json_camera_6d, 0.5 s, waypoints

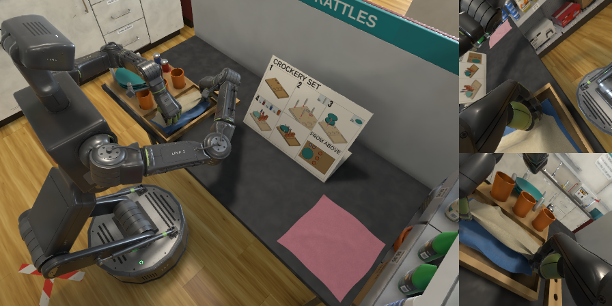R -102 -237 1260, -10 49 86, -69 -66 30, 0, tips 12 45 124, 20 50 126, 4 57 124, -13 48 122, -27 50 110. L -250 -125 1184, -11 48 87, -69 -66 28, 0, tips 16 -40 123, 21 -50 124, 4 -48 126, -13 -47 122, -27 -49 109. Base. Camera 1753, 0 -57 -82
{"right": {"position": [-0.102, -0.237, 1.260], "rotation": [-0.722, 0.564, -0.402, -0.686, -0.663, 0.302], "gripper": 0.000, "thumb": [0.012, 0.045, 0.124], "index": [0.020, 0.050, 0.126], "middle": [0.004, 0.057, 0.124], "ring": [-0.013, 0.048, 0.122], "little": [-0.027, 0.050, 0.110]}, "left": {"position": [-0.250, -0.125, 1.184], "rotation": [-0.712, 0.575, -0.404, -0.695, -0.662, 0.281], "gripper": 0.000, "thumb": [0.016, -0.040, 0.123], "index": [0.021, -0.050, 0.124], "middle": [0.004, -0.048, 0.126], "ring": [-0.013, -0.047, 0.122], "little": [-0.027, -0.049, 0.109]}, "base": [0.000, 0.000, 0.000]}

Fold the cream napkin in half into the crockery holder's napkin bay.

{"right": {"position": [-0.098, -0.232, 1.262], "rotation": [-0.722, 0.563, -0.402, -0.685, -0.663, 0.302], "gripper": 0.000, "thumb": [0.017, 0.061, 0.117], "index": [0.020, 0.038, 0.121], "middle": [0.004, 0.056, 0.124], "ring": [-0.013, 0.049, 0.122], "little": [-0.027, 0.050, 0.110]}, "left": {"position": [-0.246, -0.120, 1.185], "rotation": [-0.711, 0.575, -0.404, -0.695, -0.662, 0.281], "gripper": 0.000, "thumb": [0.017, -0.051, 0.119], "index": [0.021, -0.045, 0.122], "middle": [0.005, -0.042, 0.123], "ring": [-0.013, -0.047, 0.122], "little": [-0.027, -0.049, 0.109]}, "base": [0.000, 0.000, 0.000]}
